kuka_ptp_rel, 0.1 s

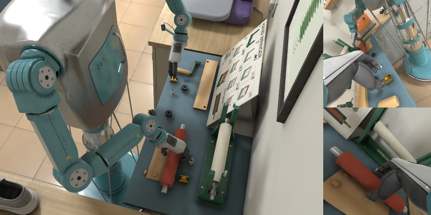R joints 21 27 -63 105 -4 -73 66, 382 -96 35, 0 0 -100, 100 2 0, 57, tips 15 10 124, 21 82 125, 4 83 125. L joints 43 76 -87 108 113 -34 -83, 270 295 71, 0 -3 -100, -10 99 -3, 35, tips 15 -22 124, 21 -71 125, 4 -72 125. Torso joints 504. Base. Camera 506 -688 1145, -17 57 -80, 96 29 0

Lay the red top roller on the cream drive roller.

R: PTP_REL {A1 -0.03, A2 -0.03, A3 -0.02, A4 -0.12, A5 -0.05, A6 0.11, A7 0.03}
R: GRIP(57.2)
